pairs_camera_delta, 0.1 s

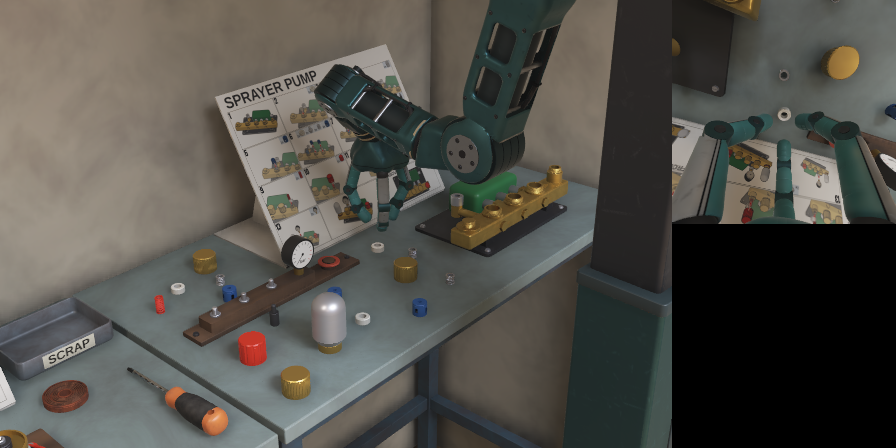R 73 -13 1496, 3 90 44, -82 27 -50, 32, tips 0 -24 152, 21 12 153, -21 12 153. Base. Camera 707, -3 -90 -44

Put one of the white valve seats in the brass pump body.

position x=-4 y=+8 z=+7 rotation rx=+0.1 ry=+3.6 rz=+1.7 grip=+1 thumb thumb_x=+0 thumb_y=+0 thumb_z=+0 index index_x=+0 index_y=+0 index_z=+0 middle middle_x=+0 middle_y=+0 middle_z=+0
